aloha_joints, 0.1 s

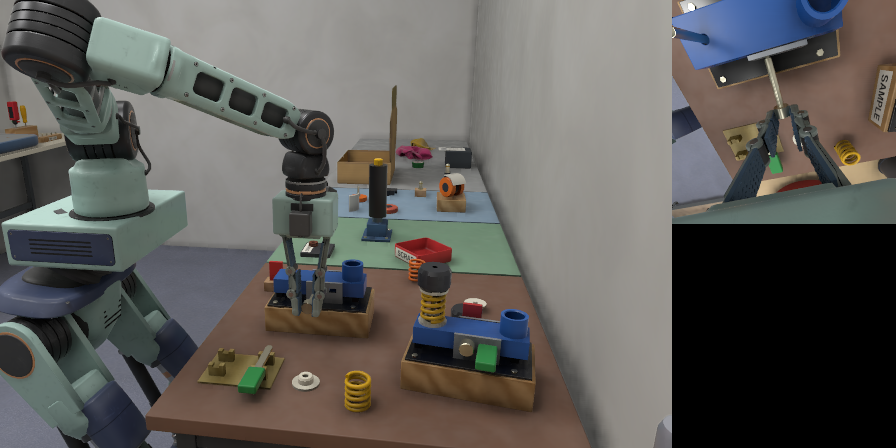R joints -110 -64 -103 123 -74 68 -44, 417 -93 91, -1 -3 -100, 100 1 -1, 20. Torso joints 328. Base. Camera 603 -909 483, -16 94 -29, 99 16 -1
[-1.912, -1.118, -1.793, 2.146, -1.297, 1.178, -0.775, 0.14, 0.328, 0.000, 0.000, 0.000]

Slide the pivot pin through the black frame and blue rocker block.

[-1.925, -1.116, -1.793, 2.149, -1.297, 1.177, -0.759, 0.07, 0.328, 0.000, 0.000, 0.000]
